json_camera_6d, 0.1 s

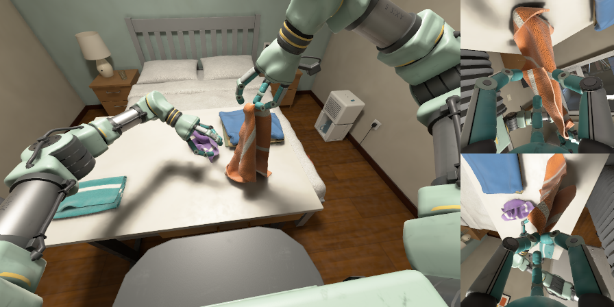R 69 -138 450, -30 46 83, -36 76 -55, 20, tips 0 -1 145, 7 10 141, -36 20 146. L -51 -31 606, 83 53 20, 23 -64 73, 56, tips 0 36 147, 31 -18 147, -32 -18 147. Base. Head -8 48. Camera 1433, 0 -67 -75
{"right": {"position": [0.069, -0.138, 0.450], "rotation": [0.887, 0.459, 0.058, -0.356, 0.757, -0.547], "gripper": 0.020, "thumb": [0.000, -0.001, 0.145], "index": [0.007, 0.010, 0.141], "middle": [-0.036, 0.020, 0.146]}, "left": {"position": [-0.051, -0.031, 0.606], "rotation": [-0.516, 0.559, 0.649, 0.230, -0.639, 0.734], "gripper": 0.056, "thumb": [0.000, 0.036, 0.147], "index": [0.031, -0.018, 0.147], "middle": [-0.032, -0.018, 0.147]}, "base": [0.000, 0.000, 0.000], "head": [-0.141, 0.836]}

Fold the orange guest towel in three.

{"right": {"position": [0.070, -0.138, 0.450], "rotation": [0.887, 0.459, 0.058, -0.356, 0.757, -0.547], "gripper": 0.037, "thumb": [0.000, 0.023, 0.126], "index": [-0.014, -0.008, 0.124], "middle": [-0.036, 0.020, 0.146]}, "left": {"position": [-0.034, -0.032, 0.609], "rotation": [-0.497, 0.428, 0.755, 0.339, -0.705, 0.623], "gripper": 0.056, "thumb": [0.000, 0.037, 0.147], "index": [0.031, -0.018, 0.147], "middle": [-0.032, -0.018, 0.147]}, "base": [0.000, 0.000, 0.000], "head": [-0.142, 0.836]}
